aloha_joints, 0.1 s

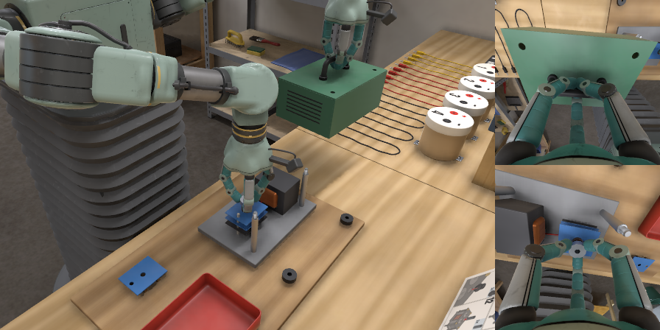R joints 104 8 -113 88 -99 84 -22, 502 6 106, 0 0 -100, -30 -95 0, 21, tips 0 -18 146, 15 10 146, -16 10 146. L joints 121 49 -106 91 -111 121 -60, 501 316 295, 0 0 -100, 50 -86 0, 0, tips 0 4 146, 5 -5 146, -5 -4 147. Torso joints 332. Base. Camera 869 -458 632, -50 63 -60, 77 63 2
[2.115, 0.851, -1.843, 1.589, -1.944, 2.111, -1.054, 0.00, 0.000, 0.004, 0.146, 0.005, -0.005, 0.146, -0.005, -0.004, 0.147, 1.807, 0.145, -1.964, 1.537, -1.736, 1.459, -0.385, 0.14, 0.000, -0.018, 0.146, 0.015, 0.010, 0.146, -0.016, 0.010, 0.146, 0.332, 0.000, 0.000, 0.000]

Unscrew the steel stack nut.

[2.118, 0.850, -1.843, 1.587, -1.944, 2.114, -1.056, 0.34, 0.000, -0.026, 0.123, -0.030, 0.017, 0.111, 0.031, 0.018, 0.110, 1.824, 0.139, -1.988, 1.536, -1.707, 1.435, -1.003, 0.04, 0.000, -0.003, 0.139, -0.001, -0.003, 0.135, 0.004, -0.002, 0.135, 0.332, 0.000, 0.000, 0.000]
